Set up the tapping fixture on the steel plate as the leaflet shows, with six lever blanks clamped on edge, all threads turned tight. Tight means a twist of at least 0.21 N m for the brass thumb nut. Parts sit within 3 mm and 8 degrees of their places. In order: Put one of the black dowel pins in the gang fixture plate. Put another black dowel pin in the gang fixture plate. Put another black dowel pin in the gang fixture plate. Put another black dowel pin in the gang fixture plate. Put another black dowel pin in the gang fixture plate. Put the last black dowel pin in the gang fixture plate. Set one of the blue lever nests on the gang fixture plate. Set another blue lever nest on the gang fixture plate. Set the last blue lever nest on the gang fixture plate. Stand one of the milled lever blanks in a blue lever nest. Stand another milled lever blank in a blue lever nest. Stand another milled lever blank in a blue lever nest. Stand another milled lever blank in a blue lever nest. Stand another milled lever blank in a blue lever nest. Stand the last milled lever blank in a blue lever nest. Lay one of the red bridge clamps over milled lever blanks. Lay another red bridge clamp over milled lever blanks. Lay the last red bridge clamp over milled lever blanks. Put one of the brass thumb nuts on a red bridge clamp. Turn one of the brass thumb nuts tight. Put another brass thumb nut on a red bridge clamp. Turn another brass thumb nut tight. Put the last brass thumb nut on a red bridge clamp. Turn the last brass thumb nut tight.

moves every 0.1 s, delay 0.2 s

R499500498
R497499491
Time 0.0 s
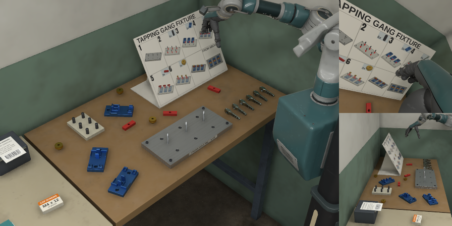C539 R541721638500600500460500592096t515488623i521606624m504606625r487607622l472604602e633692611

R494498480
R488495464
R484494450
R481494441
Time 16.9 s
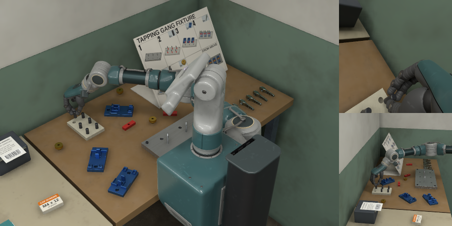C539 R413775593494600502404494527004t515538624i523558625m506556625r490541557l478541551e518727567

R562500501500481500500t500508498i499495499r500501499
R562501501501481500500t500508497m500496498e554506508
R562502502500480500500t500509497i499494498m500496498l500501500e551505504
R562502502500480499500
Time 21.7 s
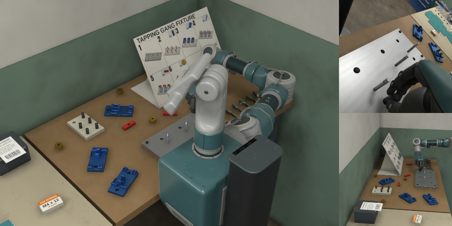C539 R530780600494600495447493416004t515537624i524558625m506555625r490542558l479541552e594727564

R499506498
R500506498r500500501
R500506498
R500504499
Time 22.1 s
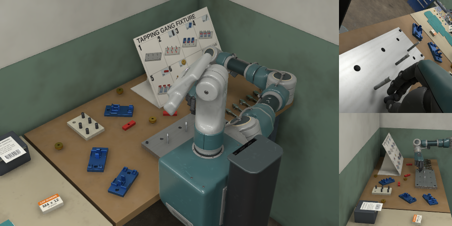C539 R530782600493600495447492416004t515537624i523558625m507555625r490542559l478540554e595727564

R500502499
hold
hold
hold
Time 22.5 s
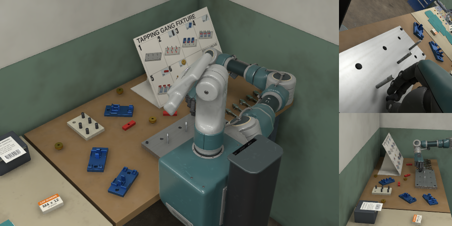C539 R530783600493600495447492416005t515537624i523558625m507555625r490542560l478540554e595728564

Rt500501500i500499500
Rt500499500i500501500m500501500
Rt500499500i500502500m500502500
R500498498t500498500i500502500m500503500
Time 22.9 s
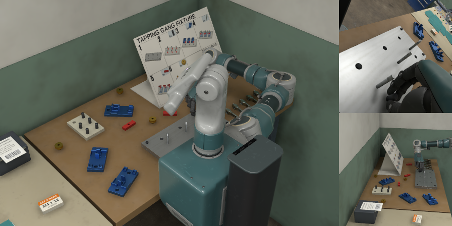C539 R530783600493600495447492416005t515536624i523559625m507555625r490542560l478540554e595728564

R500495498t500497500i500502500m500503500
R500486498t500494500i500505500m500507500r500500501l500500501
R496477499500501500500t500493500i500506500m500508500r500499503l500500502
R480474499500506500500i500504500r500498503l500500503
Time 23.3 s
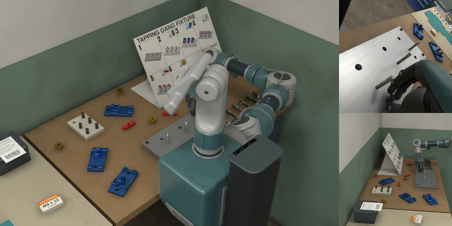C539 R530782600493600495447492416011t515534624i523561625m507559625r490542560l478540554e595728564

R462478499500513500500r500498503l500500502
R447488499500518500500r500500502l500500502
R440495499500520500500r500500502
R437499498500520500500r500501502l501499502
